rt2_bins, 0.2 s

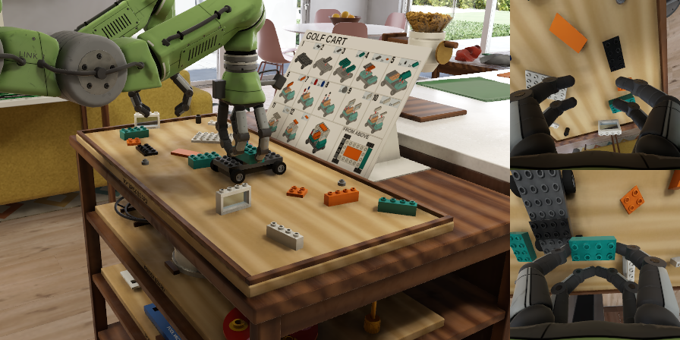R 485 -111 94, 0 -1 -100, -4 -100 1, 56, tips 18 -39 146, 18 34 146, -18 5 140, -18 -5 140. L 471 219 95, 1 -1 -100, -91 41 -1, 55, tips 18 35 135, 18 -35 135, -18 -35 135, -18 36 135. Base. Camera -14 -950 404, 50 80 -34, 85 -53 1

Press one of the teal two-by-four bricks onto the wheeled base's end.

0 124 160 128 128 128 136 170 128 128 128 128 128 128 128 128 128 128 128 128 118 163 131 128 128 167 145 128 128 128 128 128 128 128 128 128 128 128 128 128 128 128
